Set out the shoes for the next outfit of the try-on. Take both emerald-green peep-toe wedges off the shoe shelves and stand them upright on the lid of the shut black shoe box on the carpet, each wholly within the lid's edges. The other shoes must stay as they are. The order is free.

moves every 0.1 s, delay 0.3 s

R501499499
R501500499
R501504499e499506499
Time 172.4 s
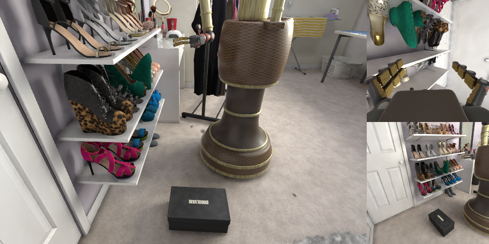C532 R500552566433507426574501433132e537445628

R501510499e499512499
R501516499e499518499
R501520499e498523500
R501525499e498528501
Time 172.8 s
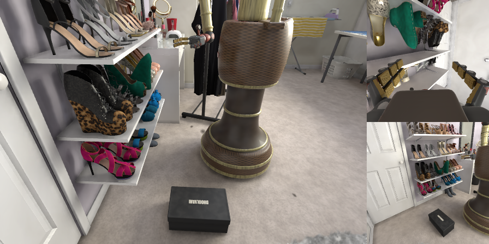C532 R500555566433507426574501433132e537447628

R501525499e498528500
R500524499e499526500
R501522499e499523499
R501522499e499523499
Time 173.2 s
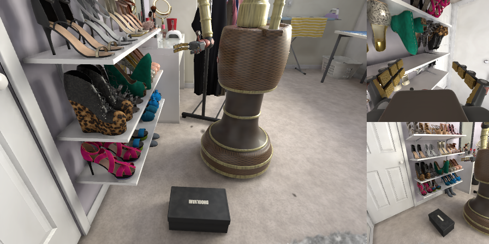C532 R500565566433507426574501433132e536457628

R501521500e499523500
R500518500e499520500
R500517499e499519500
R501516499e499518499
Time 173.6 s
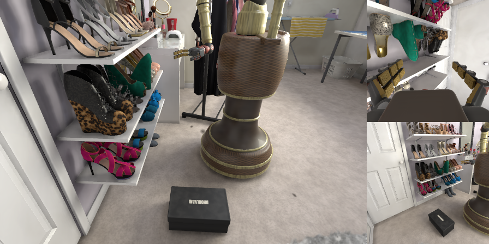C532 R500574566433507426574501433132e537467628

R501516499e499517499
R501516499e500518499
R501517499e499519499
R501517499e499519500
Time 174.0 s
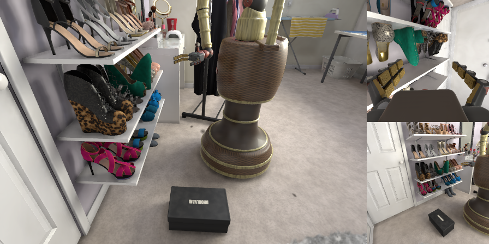C532 R500581566433507426574501433132e537474628

R500515500e499518500
R500514500e499516499
R501514499e499516499
R501513499e499515499
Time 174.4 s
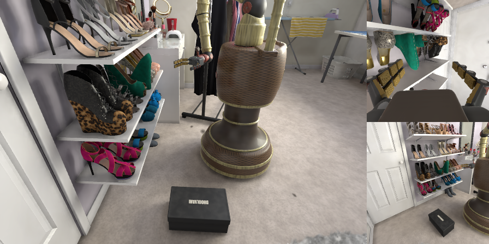C532 R500589566433507426574501433132e536481628

R501513499e499515500
R500512500e499514500
R501511499e499514500
R501510499e499512500
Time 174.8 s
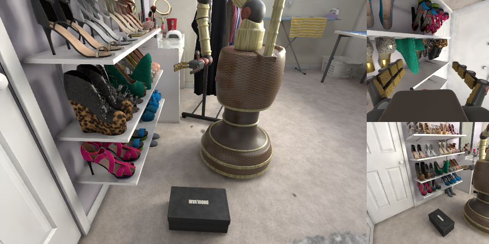C532 R500594566433507426574501433132e537487628

R501509499e499511499
R501509499e499511499
R500508499e499511499
R501508499e499511500
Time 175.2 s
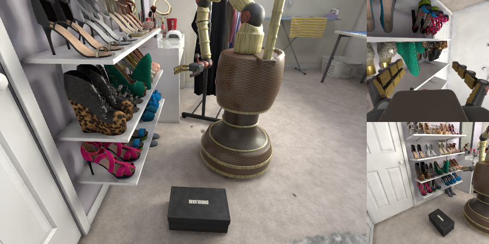C532 R500599566433507426574501433132e537492628

R501507500e499509500
Re500506500
hold
hold
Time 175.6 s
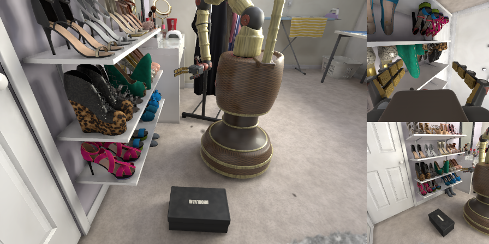C532 R500603566433507426574501433132e537495628

R500499499e499501499
hold
hold
R498497496504496500460
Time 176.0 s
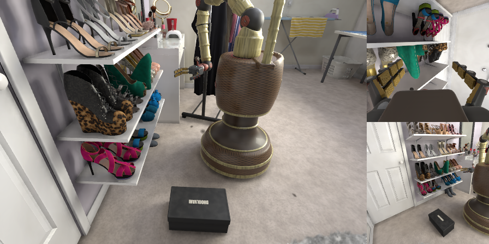C532 R500603566433507426574501433132e537496628

R495495492509493501460
R492493489513489501460
R492493488515488501500
R490493489516487501500
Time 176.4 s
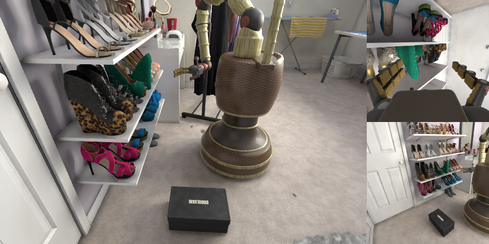C532 R499603565436510424577505436132e535492626

R490493488516487501500
R490493488516487501460
R489493489517487501461
R489494488517488501500
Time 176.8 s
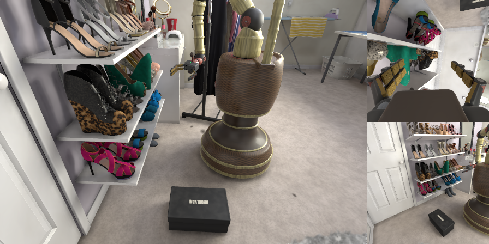C532 R494600560450527418586518453119e530478615

R490494488516488501500
R491494487516488502500
R490493488516488502500
R491493487517488503500
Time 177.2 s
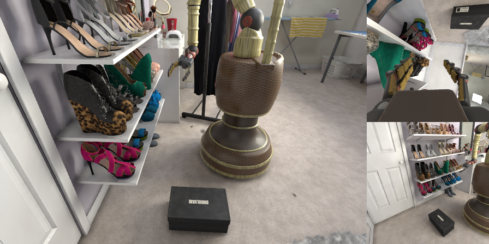C532 R490599555463545419592527473083e527464602

R490493487517488503500
R491493487517488503500
R491493487517489503500
R492493487517489504500
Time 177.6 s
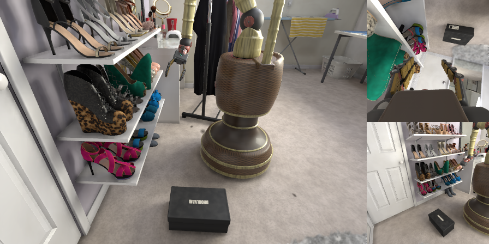C532 R486596551474562426594534496080e527453589

R493494486516489504500
R492494486516489505500
R492493486517489505500
R493493486517490506500
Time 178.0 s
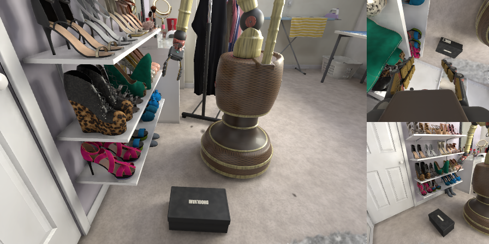C532 R482594545482577439591537519080e529443575

R494493485516490506500
R494494485516490507500
R493493486516490508500
R495494486516490508500
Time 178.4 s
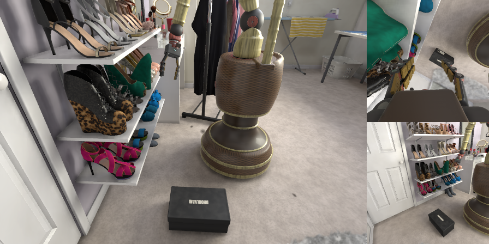C532 R478592540483588455584536540080e533436562

R495493486516490508500
R495493485515490509500
R495493485515490510500
R496493486515490510500
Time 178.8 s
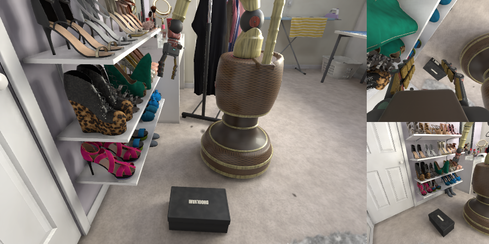C532 R475590533478594474574533559080e537432551

R496493486514490510500
R495492486514489510500
R496493486513489511500
R495492485513489512500
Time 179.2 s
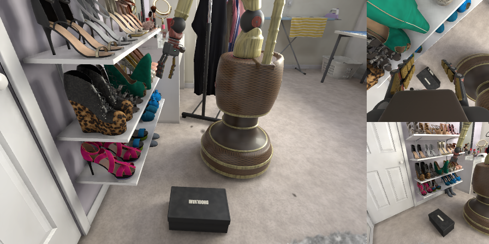C532 R473588527468594490560529575080e542429541

R496492486512489512500
R495491487512489512500
R495492487512489512500
R495491487511489513500
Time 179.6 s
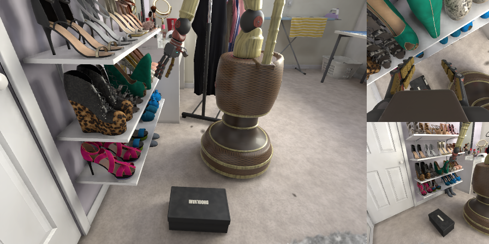C532 R471585521454589501544522587080e547430534

R495492488511488513500
R494492490510488514500
R493493491510488514500
R491493491509488514500
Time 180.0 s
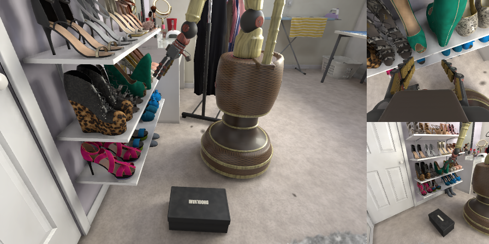C532 R468583515439579506527513596080e550432529

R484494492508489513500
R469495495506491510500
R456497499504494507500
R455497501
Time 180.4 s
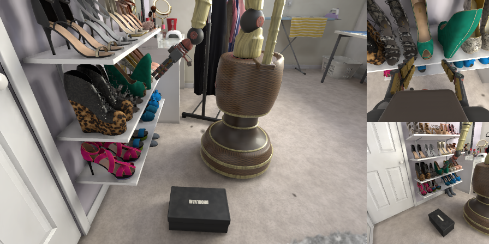C532 R464580511425566505509503600080e549437525

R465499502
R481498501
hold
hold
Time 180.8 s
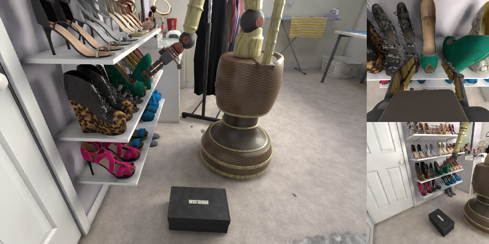C532 R447580511421561503504500600080e541442525

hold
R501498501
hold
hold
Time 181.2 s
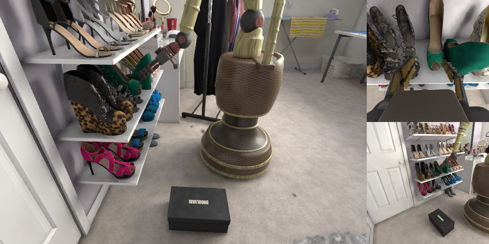C532 R446580511421561503504500600080e540442526

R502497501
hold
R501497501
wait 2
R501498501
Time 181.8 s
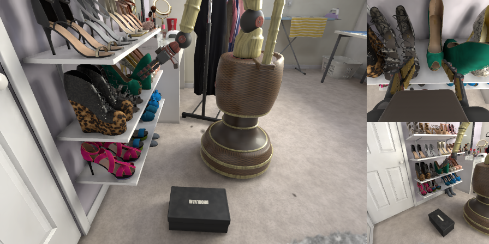C532 R446579511421561503504500600080e541442526

R498498504500500502494
R489497510500502505500
R479498516500504508500
R472499519500504510500
R468502517501503509500
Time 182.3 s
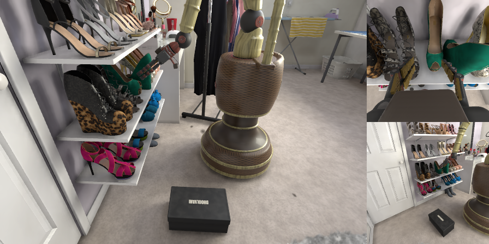C532 R444579513419559504505500600080e540443526

R465506511
R463509506500501502500
R463510503
R466510503
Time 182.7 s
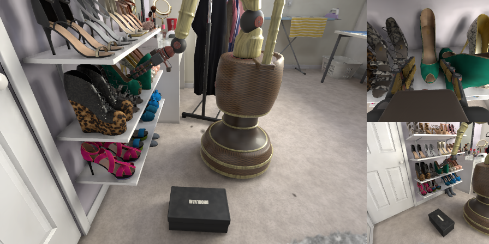C532 R432581519414550508509500600074e532451527

R470509503
R474509503
R478509503
R479507502
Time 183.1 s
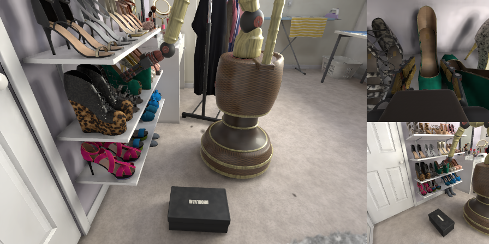C532 R417586520414550508510500600074e523458528

R481507502
R484506502
R492503501
hold
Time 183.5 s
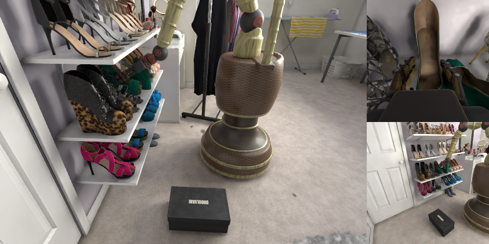C532 R408589521414550508510500600074e518464528

R501497500
R501498501500500500460
R500498501500500500460
R500498501500500500460
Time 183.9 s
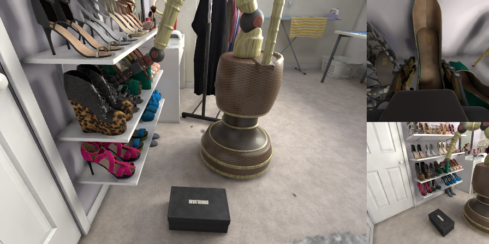C532 R406591521414550508510500600074e516465528

hold
hold
R501498500500500500460
R501500500499500500460
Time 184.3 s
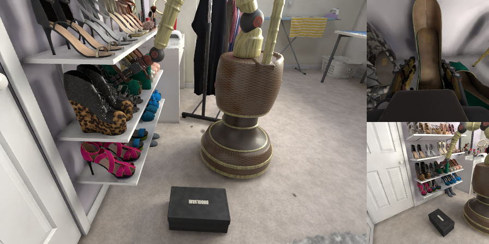C532 R406591522414550508510500600071e516465528

R501500500499500500490
R501500500500500500490
R501500500500500500490
R502499500500500500490
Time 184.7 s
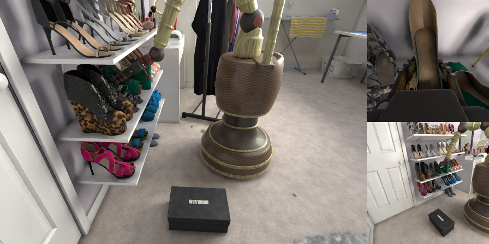C532 R406590522414550508510500600058e516465529

R503496500500500500490
R503493500500500500490
R504490500
R503489500
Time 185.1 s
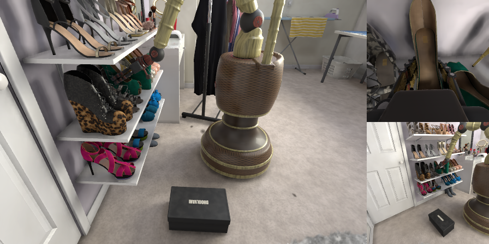C532 R406590522414550508510500600056e517465529

R502491501
R501495501
hold
hold
